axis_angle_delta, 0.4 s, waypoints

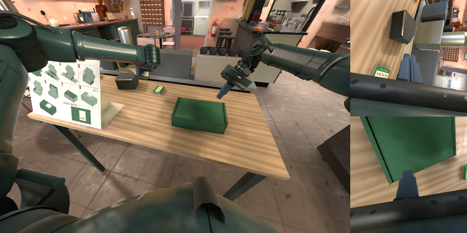R 594 -93 118, -10 44 -89, 6 90 43, 0. L 647 312 186, 62 62 -48, 57 6 82, 0. Base. Head 11 43. Camera 110 17 410, 72 14 -68, 20 -98 0

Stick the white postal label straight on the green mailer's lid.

right position: -0.2 0.5 0.0
left position: -5.0 -9.4 -0.1; rotation: -0.13 -0.02 -0.99 3.8; gripper: 0.0
base: 0.0 0.0 0.0
